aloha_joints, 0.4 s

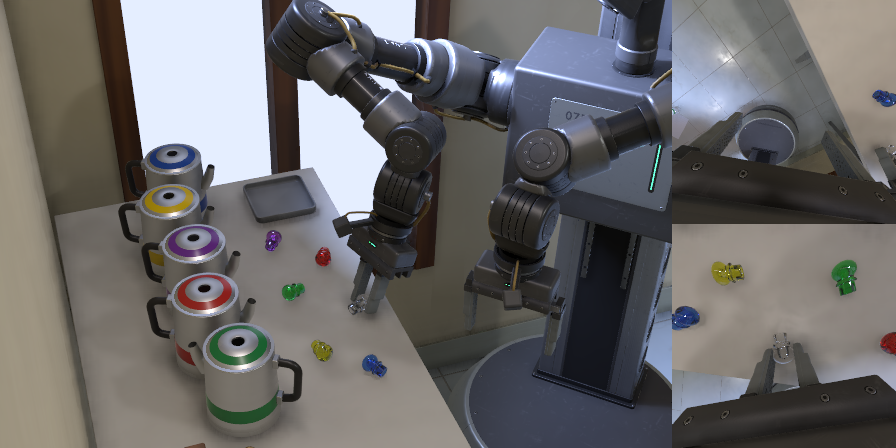R joints -55 147 54 134 -70 -6 31, 467 -287 817, 31 -15 -94, -45 -89 0, 26. L joints 132 -11 -129 82 -46 47 -172, 527 -28 902, 0 0 -100, 0 -100 0, 110. Torso joints 536. Camera 1614 251 1917, -71 -37 -60, -45 89 -1
[2.302, -0.195, -2.254, 1.437, -0.804, 0.812, -3.009, 1.00, -0.953, 2.566, 0.939, 2.341, -1.216, -0.109, 0.546, 0.24, 0.536]

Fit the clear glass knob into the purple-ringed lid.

[2.302, -0.195, -2.254, 1.437, -0.804, 0.812, -3.010, 1.00, -0.862, 2.555, 0.951, 2.289, -1.230, 0.050, 0.585, 0.00, 0.536]
